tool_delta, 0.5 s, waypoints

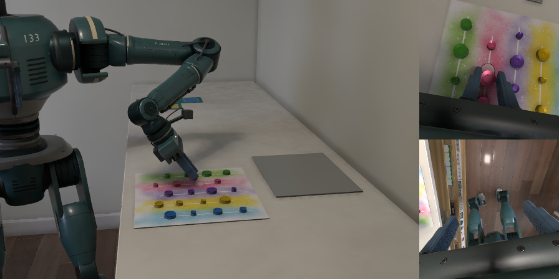R -447 229 879, 0 100 0, -90 0 -44, 110. L -46 472 1103, 58 81 5, 9 0 -100, 26. Base. Camera 510, 0 33 95, 100 0 0

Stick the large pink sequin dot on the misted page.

R500500500 L503499524500500500515
